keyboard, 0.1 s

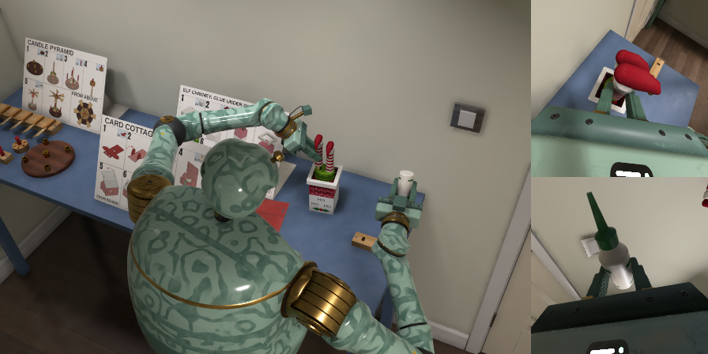R 308 1073 1076, 32 -7 94, -95 0 33, 37. L 91 1149 1301, 69 72 -7, -10 0 -99, 22. Base. Camera 1375, -4 69 72, 100 6 0

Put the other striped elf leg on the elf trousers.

R> x6 L> d1 f1 w2 x9
